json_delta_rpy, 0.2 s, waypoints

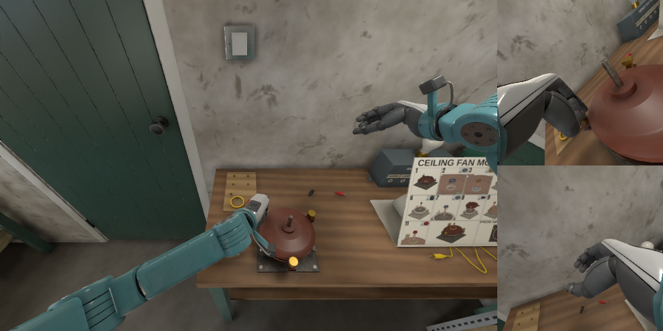R 553 -284 380, 44 63 -64, 82 -58 0, 34, tips 15 22 124, 24 72 126, 7 71 125. L 476 -49 100, 28 -20 -94, -89 31 -33, 0, tips 21 -44 80, 17 -50 125, 6 -44 74. Base. Head 0 43. Camera 137 -1 631, 73 0 -68, 0 -100 0

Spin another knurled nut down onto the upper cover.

{"right": {"position": {"x": -0.3, "y": 0.8, "z": 0.3}, "thumb": {"thumb_x": 0.2, "thumb_y": 0.1, "thumb_z": 0.0}, "index": {"index_x": -0.1, "index_y": 0.3, "index_z": 0.2}, "middle": {"middle_x": 0.0, "middle_y": -0.7, "middle_z": 0.2}}, "left": {"position": {"x": -7.3, "y": 16.5, "z": -1.1}, "rotation": {"roll": 0.1, "pitch": 0.1, "yaw": 0.1}, "thumb": {"thumb_x": 0.5, "thumb_y": -0.5, "thumb_z": 0.2}, "index": {"index_x": 0.5, "index_y": 4.3, "index_z": -1.7}, "middle": {"middle_x": 0.0, "middle_y": 0.3, "middle_z": 0.0}}, "head": {"pan": -0.1, "tilt": -0.1}}
